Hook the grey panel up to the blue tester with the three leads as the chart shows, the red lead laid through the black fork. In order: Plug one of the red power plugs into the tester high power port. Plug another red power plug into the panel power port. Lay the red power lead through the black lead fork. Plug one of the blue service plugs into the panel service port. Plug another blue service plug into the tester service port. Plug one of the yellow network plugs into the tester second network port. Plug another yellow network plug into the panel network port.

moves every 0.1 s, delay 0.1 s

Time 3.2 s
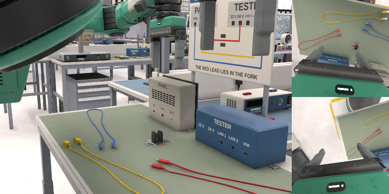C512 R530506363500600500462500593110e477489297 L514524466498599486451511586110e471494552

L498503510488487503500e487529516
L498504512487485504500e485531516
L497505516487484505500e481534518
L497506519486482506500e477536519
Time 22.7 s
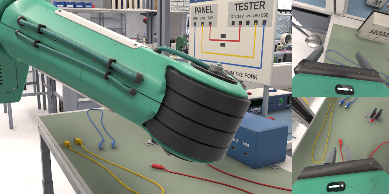C512 R517575445447579532552500585028e514522341 L451541592554579530549500413110e333527579

hold
R491506504
R483514508
R480522510
R482526510
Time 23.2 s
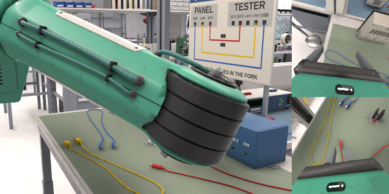C512 R513579447447579532552500585028e514525342 L451541592554579530549500413110e333527579

R487523507
R493517502
R498509500
hold
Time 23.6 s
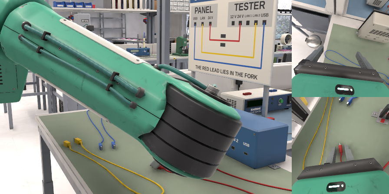C512 R508589450447579532552500585028e513529344 L451541592554579530549500413110e333527579

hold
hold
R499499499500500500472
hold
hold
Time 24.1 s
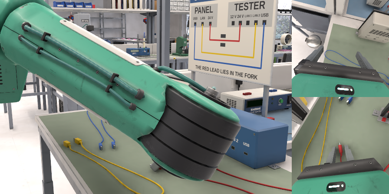C512 R508589450447579532552500585011e513529344 L451541592554579530549500413110e333527579

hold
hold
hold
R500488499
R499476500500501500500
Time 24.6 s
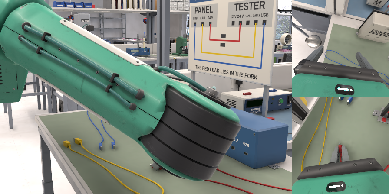C512 R508587450447579532552500585011e513529344 L451541592554579530549500413110e333527579

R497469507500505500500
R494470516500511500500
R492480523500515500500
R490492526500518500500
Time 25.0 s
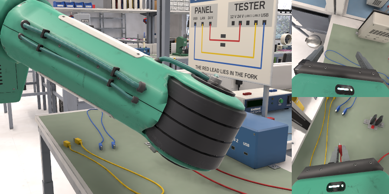C512 R507576456452579538563501577011e515526344 L451541592554579530549500413110e333527579

R490498527500519500500e503503508
R490498527501519500500
R491497527501519500500
R491498527500519500500
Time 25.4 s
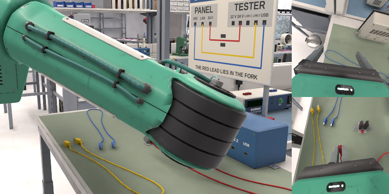C512 R503575468465579550582501557010e516528348 L451541592554579530549500413110e333527579

R491498527500519500500
R491498527500519500500
R491498526501519500500
R491498525501519499500
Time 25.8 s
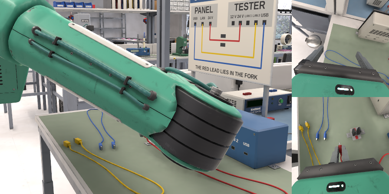C512 R499575481482579559596501529010e517532356 L451541592554579530549500413110e333527579

R491498525500520499500
R491497526500520500500
R492498526500519500500
R492498525500519500500
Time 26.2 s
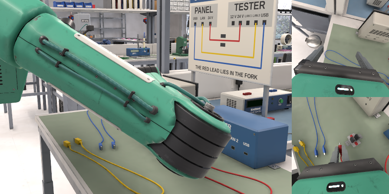C512 R496575492497579561600500504010e515541368 L451541592554579530549500413110e333527579

R491498524500519500500
R492497524500519500500
R493498524500519500500
R495498524500519499500
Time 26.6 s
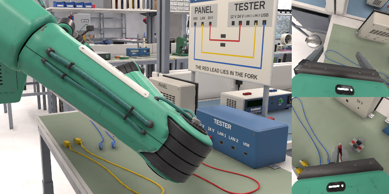C512 R493574503514579559597501476010e511550383 L451541592554579530549500413110e333527579

R498499523500519499500
R503499522500519500500e489510536
R507500521501519500500e490507534
R510500520500519500500e491504533
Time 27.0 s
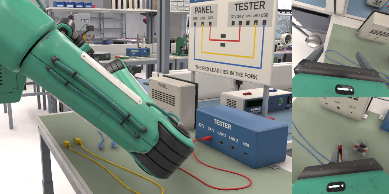C512 R494574513530579553587501450010e506554399 L451541592554579530549500413110e333527579

R514501519500519500500e498493533
R517501519500519499500e507481533
R519501519500519499500e511475533
R519501519500519500500e510473533
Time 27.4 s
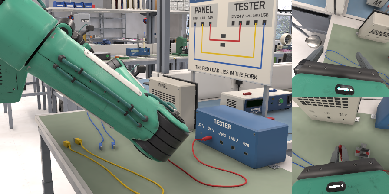C512 R501575521544579542569500428010e508549413 L451541592554579530549500413110e333527579

R519501519500519500500e507472533
R520503518500518500500e505471532
R523507518500513500500e506471527
R525511516500509500500e506473522
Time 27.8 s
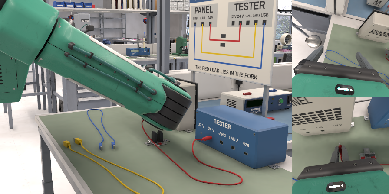C512 R511577530554579530549500413010e511536426 L450541592554579530549500413110e333527579

R522512512e506477515
R516509508e505482509
R508504503e503489504
R502500500
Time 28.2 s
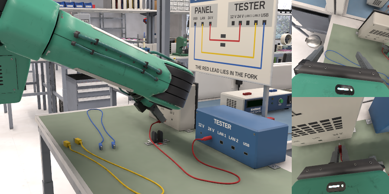C512 R518582534555579528545500411010e513529430 L451541592554579530549500413110e333527579

hold
hold
hold
R506499502498501504500
R511499505496501508500
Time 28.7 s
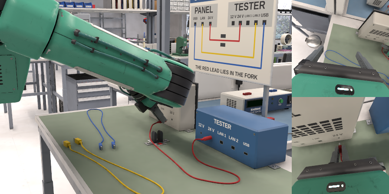C512 R518582534554579527545500411010e513528431 L451541592554579530549500413110e333527579

R511498505497501506500
R507498503
R504499502
R505499502
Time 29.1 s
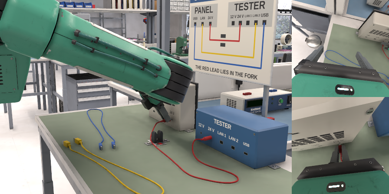C512 R522581536549584524544500410010e512527433 L451541592554579530549500413110e333527579

R507499503
R508500504
R509500504
R510500504
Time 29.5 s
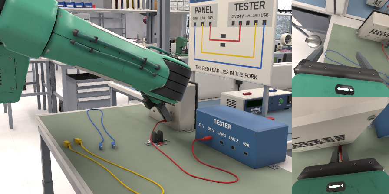C512 R523581537548585523544499410010e512527434 L450541592554579530549500413110e333527579

R510500504
R506500502
R502499500
R499499498
